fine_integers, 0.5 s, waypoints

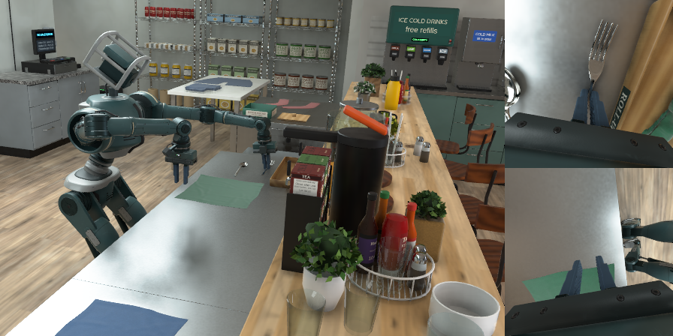R 440 -233 111, 0 0 -100, -100 1 0, 26. L 646 327 18, 15 1 -99, 99 -4 15, 7. Base. Camera 1119 -1814 749, -23 92 -32, 96 26 4
43971,-23339,11132,-22157,22272,111,2576,64569,32724,1777,21942,21033,1670,650,0,0,0

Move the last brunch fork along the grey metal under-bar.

43971,-23339,11134,-22156,22271,110,2576,62826,27967,6876,26519,15626,1641,0,-2,2,3
